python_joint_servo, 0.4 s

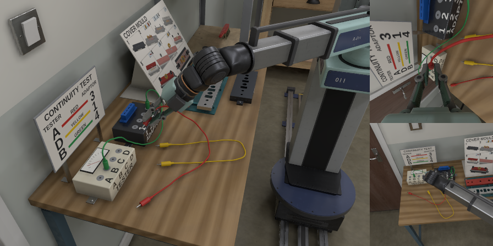R joints 39 94 138 126 -28 -59 -46, 649 -611 155, 18 -67 -72, -17 70 -70, 13. Torso joints 627. Base. Camera 1261 -314 661, -75 -24 -61, -30 95 -1
arm.servo_j([0.686, 1.641, 0.138, 0.126, -0.497, -1.033, -0.808])
arm.gripper.move(0.013)
torso.move(0.627)
base.move(0.000, 0.000, 0.000)

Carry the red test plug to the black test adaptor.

arm.servo_j([0.746, 1.669, 0.129, 0.117, -0.533, -1.093, -1.633])
arm.gripper.move(0.000)
